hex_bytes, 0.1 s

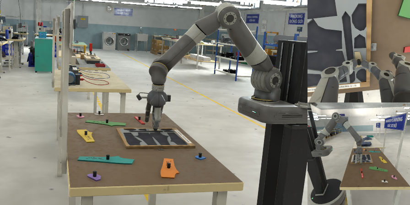R 37 484 1982, -1 100 7, -13 -7 99, 9, tips 0 -16 176, 30 95 176, 0 16 178, -30 95 176. Base. Camera 524, 1 19 98, 100 -6 0

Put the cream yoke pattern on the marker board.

800800800800800800EDD8007EB80880080080080081B807800800800800800800
